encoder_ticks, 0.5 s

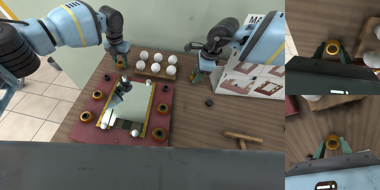R joints 127 42 -104 92 -86 79 -30, 561 -241 833, 0 0 -100, 98 -18 0, 46. L joints 122 17 -99 61 95 -83 24, 643 135 831, 0 0 -100, -34 -94 0, 47. Torso joints 345. Base. Camera 204 2 1230, 52 2 -85, 4 -100 0
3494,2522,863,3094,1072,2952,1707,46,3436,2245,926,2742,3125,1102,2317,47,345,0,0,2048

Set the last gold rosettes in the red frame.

3595,2449,891,3193,1154,3012,1869,36,3534,2419,918,3061,3162,1069,2943,37,344,0,0,2048
